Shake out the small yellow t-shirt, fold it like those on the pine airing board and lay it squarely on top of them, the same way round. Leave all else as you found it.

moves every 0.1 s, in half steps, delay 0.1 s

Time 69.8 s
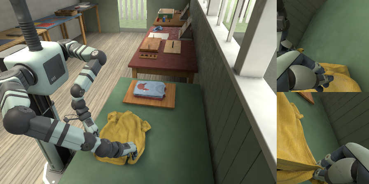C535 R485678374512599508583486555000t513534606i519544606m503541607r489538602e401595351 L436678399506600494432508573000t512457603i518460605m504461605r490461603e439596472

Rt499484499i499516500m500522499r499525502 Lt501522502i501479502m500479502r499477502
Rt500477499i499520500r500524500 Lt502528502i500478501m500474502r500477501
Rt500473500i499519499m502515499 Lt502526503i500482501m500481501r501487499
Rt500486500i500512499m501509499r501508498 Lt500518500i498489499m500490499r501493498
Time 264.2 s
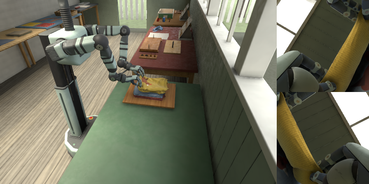C535 R496670516562577486578440517001t514529604i518544606m504543607r489540604e440580492 L501670551563577486433562541002t513473604i518458605m503459607r489461603e465595605

Le492464465
Le491466469
Le492474477
Le492478483
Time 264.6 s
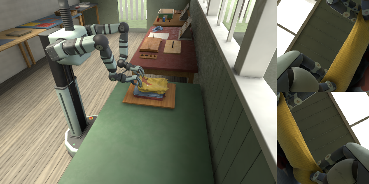C535 R496670516562577486578440517001t514529604i518544606m504543607r489540604e440580492 L501670551563577486433562541002t513473604i518458605m503459607r489461603e463587595

Le492480485
L496498500e490484485
Le493484487
L496498500500500500500
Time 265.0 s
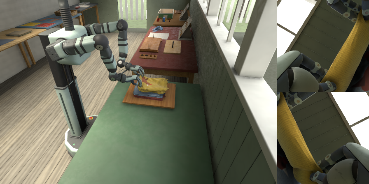C535 R496670516562577486578440517001t514529604i518544606m504543607r489540604e440580492 L501670551563577486433562541002t513473604i518458605m503459607r489461603e462581590

Le495492486
R498498500500500498500
R494502501500500496500 L494502501500500496500
R488508503500500496500 L490506503499500494500
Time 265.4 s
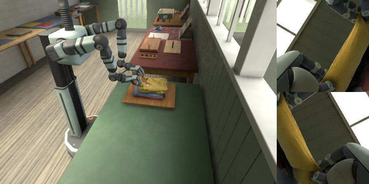C535 R496670516563577486578439517001t514529604i518544606m504543607r489540604e440580492 L501670551563577486433562541002t513473604i518458605m503459607r489461603e460579587

R486512503499500494500 L486510503497500494500
R484512504497500492500 L482514504497500492500
R480514504497500490500 L480516504499500490500
R480516504499500488500 L480516504499500490500e500532484
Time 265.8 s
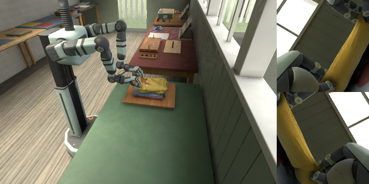C535 R493673516566574486575436517001t514530604i518544606m504543607r489540604e441584493 L499672551566574485436565540002t513473604i518458606m503458607r489461603e460583583

R480516504499500488500 L480516504497500488500e501538486
R480516504497500488500m500485491 L480514504497500486500e501538490
R482514502497502488500 L482514504497500488500
R484512502497502488500 L484512504497500488500
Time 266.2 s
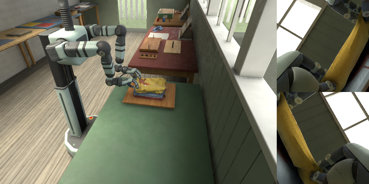C535 R490676517572568484569430519001t514530604i518544606m504543607r489540604e442592494 L495676552572568484442571539002t513473604i518458606m503458607r489461603e460590580

R486510503499500490500 L486508503497500490500
R488508503499498492500 L488508503499500492500
L490504501
R496500500 L494500501500500498500
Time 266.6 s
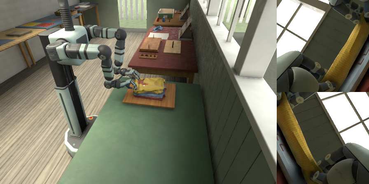C535 R487678518577562483564426519001t514530604i518544606m504543607r489540604e443597496 L493678553577562483447576538002t513473604i518458606m503458607r489461603e460596578

hold
hold
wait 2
L500500500
hold
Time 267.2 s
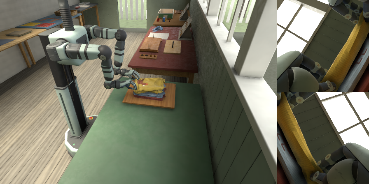C535 R487679518577562483564426520001t514530604i518544606m504543607r489540604e443598496 L492679553577562483447576538002t513473604i518458606m503458607r489461603e460597578

L500498502
hold
Li496524487
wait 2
L498500500
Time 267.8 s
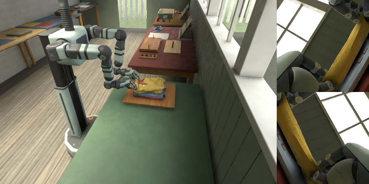C535 R487679518577562483564426520001t514530604i518544606m504543607r489540604e443598496 L493679553577562483447576538002t513473604i518458606m503458607r489461603e460597578

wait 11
R500498500 L500496500t504463480
R502496502t502531485i497479489m500489493r500499499 L502494498t503468486i497519490m501511493r500499500
R500494502t500515495i499492496m499498496r500506500 L500494498t501483495i499505497m500501497r500494500
R498492502t498506500i499499499m499501498r501505499 L498494498t499492500i499498500m500498498r500494500
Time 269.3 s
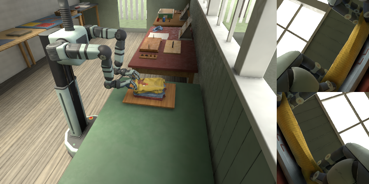C535 R488678518577562483564426520001t515530604i518544606m505543607r489540603e443597496 L493678552577562483447576538002t513472604i518457606m503458607r489460603e460596578

R496494502t498500500i499505500m499505498r501507499 L496494498t499498500i499492500m500494498r501494499
R494498503t498496500i499508499m500508499r501506498 L494496501t499502500i499491499m501492498r501491499
R488500503t498492499i499512498m500512498r500507499 L488498503t499506499i499489498m501488498
R482500504t499488499i500514497m500514499r500511500 L484500504t499511499i500487497m501485498r500489500
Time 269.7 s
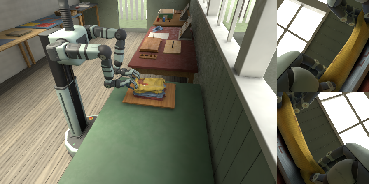C535 R487677518577562483564426520010t513528605i517551606m503550605r490548602e443597496 L492677552577562483447576538011t513472605i517448606m503449605r490451602e460596578

R475500507t500488499i500511499m500511500r500510501 L476500504t500512499i500489499m500489500r500490500
R469500507i501507501m500507501r500510500 L468498505t500509500i501493501r500490500
R465498508t500496500r500508500 L465496508i500498501r500493500
R467492507 L465494510500500502500i500500501r500495500
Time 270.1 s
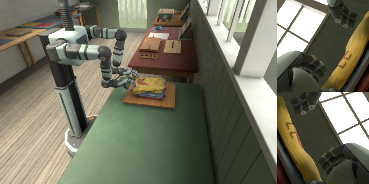C535 R482678520577562483564426520035t512516604i518564605m503563605r490560602e443598495 L487677553577561483447576538035t512484604i518436605m504437605r490439602e460597578

R472482505501500508500t500496500i500503500m500504500r500506500 L473484509501500508500t500504500i500497500m500496500r500494500
R480470502502500516500t500496500m500504500r500505500 L482470506502498516500
R488464497502500520500i500503500 L490464505504498520500
R490464497502498520500 L495464507504498520500
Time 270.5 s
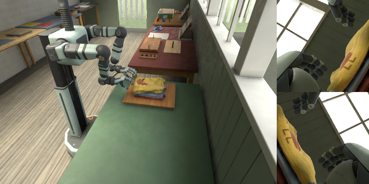C535 R476673520572568484569431519041t512512604i518566605m503567605r490567602e442595490 L482673555572568484441571538042t512488604i518433605m504433605r490433602e460592580

R494466497504498520500 L497464508502500520500
R497466494504500520500 L501466508504500520500
R499466492504500520500 L505466508504500518500
R499466492504500520500 L507466507504500518500
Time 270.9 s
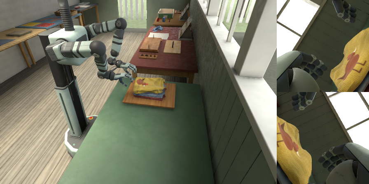C535 R476666519561578486579441518043t512511604i518567605m503567605r490568602e438585479 L482666557561578487431561540043t512488604i518433605m504433605r490432602e461579589

R499466492504500518500 L507466509504500520500
R499468494506498518500e445542397 L505470510504500520500
R500474500505496514500e449562415 L502478504502502516500
R502480496503498508500e455574438 L505482506501500510500e494564633
